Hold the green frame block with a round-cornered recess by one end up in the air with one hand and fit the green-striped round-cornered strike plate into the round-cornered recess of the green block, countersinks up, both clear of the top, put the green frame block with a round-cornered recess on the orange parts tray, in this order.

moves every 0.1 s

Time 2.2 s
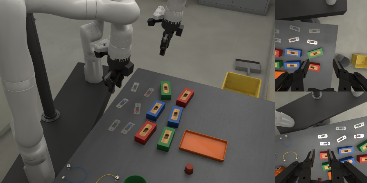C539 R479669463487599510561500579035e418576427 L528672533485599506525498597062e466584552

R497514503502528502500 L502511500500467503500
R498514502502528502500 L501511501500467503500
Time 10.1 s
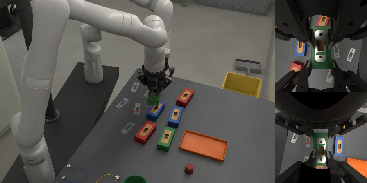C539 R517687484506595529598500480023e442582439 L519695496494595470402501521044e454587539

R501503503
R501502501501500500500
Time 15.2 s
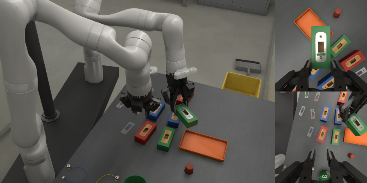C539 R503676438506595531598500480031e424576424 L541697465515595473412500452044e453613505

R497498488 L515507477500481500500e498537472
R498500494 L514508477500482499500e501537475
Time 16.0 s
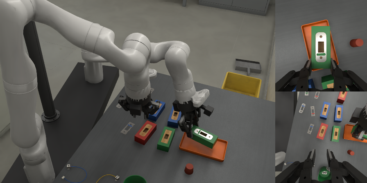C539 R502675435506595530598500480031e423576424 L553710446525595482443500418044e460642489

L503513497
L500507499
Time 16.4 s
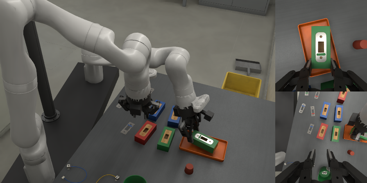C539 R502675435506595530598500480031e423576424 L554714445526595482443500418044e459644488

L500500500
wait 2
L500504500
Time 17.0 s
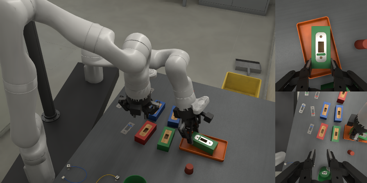C539 R502675435506595530598501480031e423576424 L554716446526595482443500418044e459645487

L500508500
L500506500
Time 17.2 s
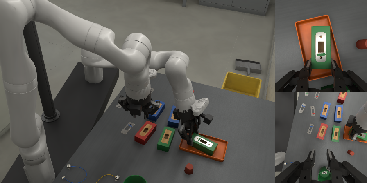C539 R502675435506595530598501480031e423576424 L554718446526595482443500418044e459646487

L500504500
L499502500
hold
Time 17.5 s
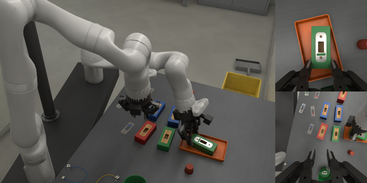C539 R502675435506595530598500480031e423576424 L554718445527595482443500418044e459646487

hold
L500503500500500501514
hold
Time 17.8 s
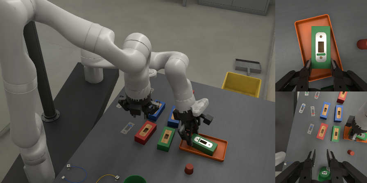C539 R502675435506595530598500480031e423576424 L554718445526595482443500418044e459646487

hold
hold
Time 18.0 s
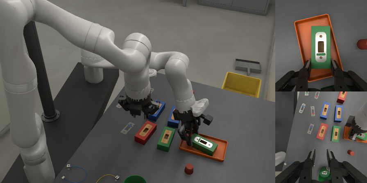C539 R502675435506595530598500480031e423576424 L554719445526595482443500418047e459647487

hold
hold
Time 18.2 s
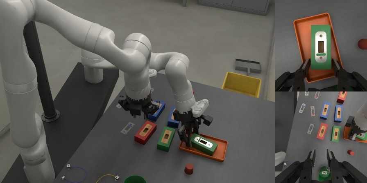C539 R502675435506595530598500480031e423576424 L554719445526595482443500418058e459647487

hold
hold
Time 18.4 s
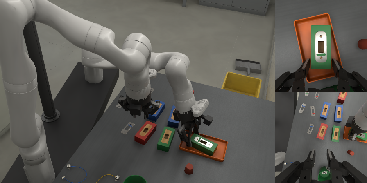C539 R502675435506595530598500480031e423576424 L554719445526595482443500418058e459647487

L499492500
L499483501e499494502
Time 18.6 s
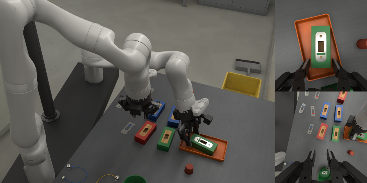C539 R502675435506595530598501480031e423576424 L553717446526595482443500418058e459646487

L497472504e497488504
L494468508e495482506
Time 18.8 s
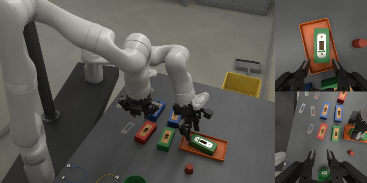C539 R502675435506595530598501480031e423576424 L552710447526595481443500418058e459644488

L489462513e488476508
L485461519e483474509
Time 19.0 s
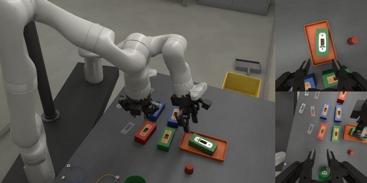C539 R502675435506595530598501480031e423576424 L550701450526595481443499418058e456638490

L483469521
L484477521
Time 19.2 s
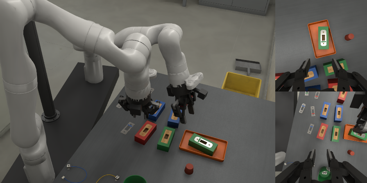C539 R502675435506595530598501480031e423576424 L546695455526595481443499418058e452633492

L487486517
L491491511
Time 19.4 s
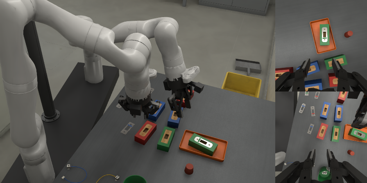C539 R502675435506595530598501480031e424576424 L543692458526595481443499418058e448629493

L495498506
L499498502
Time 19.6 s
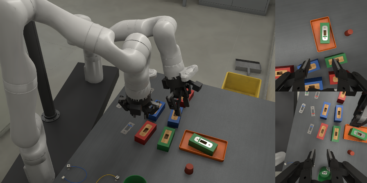C539 R502675435506595530598501480031e423576424 L542692459526595481443500418058e447628494

hold
hold
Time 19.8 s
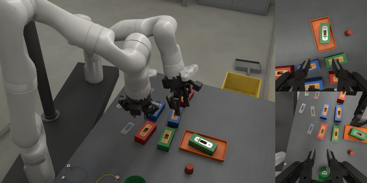C539 R502675435506595530598501480031e423576424 L542691459526595481443500418058e447628494

hold
hold
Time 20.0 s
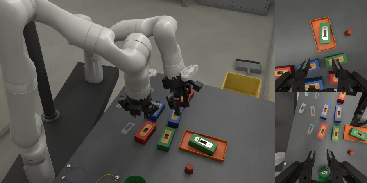C539 R502675435506595530598501480031e423576424 L543691459526595482443500418058e447628494

hold
hold
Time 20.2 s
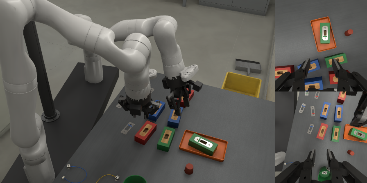C539 R502675435506595530598500480031e423576424 L543691459526595482443500418058e447628494

hold
hold
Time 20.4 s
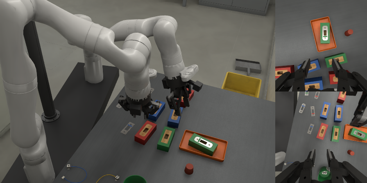C539 R502675435506595530598500480031e423576424 L543691459526595482443500418058e447628494

done
